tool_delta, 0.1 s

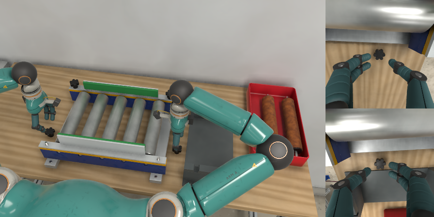R 56 843 611, -1 100 1, 16 -1 99, 40, tips 0 -29 146, 12 28 146, -12 28 147. L -417 843 684, 0 100 -1, -16 -1 -99, 40, tips 0 29 145, 12 -28 146, -12 -28 147. Base. Camera 920, 1 74 67, 100 -1 0

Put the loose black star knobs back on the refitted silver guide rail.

R499501509500500500501t500500500i500500500m500500500 L499499509500500500501t500500500i500500500m500500500 B500500500
